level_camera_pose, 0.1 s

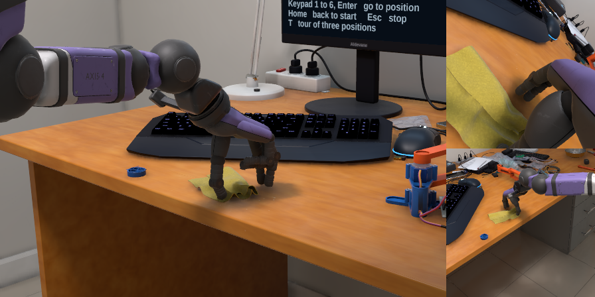R 23 351 1112, 7 100 -1, 81 -5 58, 69, tips 15 2 122, 24 86 123, 7 86 123, -9 31 78, -19 32 70. Camera 368, -1 26 97, 100 3 0
R506588528507600499581495558069t500500500i500500500m500500500r500500500l500500500

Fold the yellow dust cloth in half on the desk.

R506589528507600498581496558066t501504500l501500500
